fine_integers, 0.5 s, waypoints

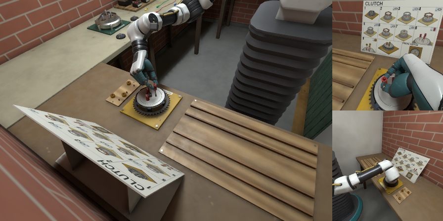R 515 -391 111, 6 62 -78, 100 -1 7, 2, tips 15 35 124, 16 60 125, 7 44 68, -10 42 60, -22 40 54. Base. Camera 917 -60 558, -53 -37 -76, -51 86 -6
51535,-39084,11126,-18454,-18738,-7149,232,1541,3465,12449,1597,6007,12525,670,4388,6755,-1022,4171,5990,-2155,4028,5403,0,0,0

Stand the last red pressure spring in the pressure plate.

51387,-39050,11012,-18463,-18727,-7137,0,1603,3946,12331,1654,5564,12406,663,4383,6738,-1041,4191,5979,-2091,4021,5469,2,-80,0
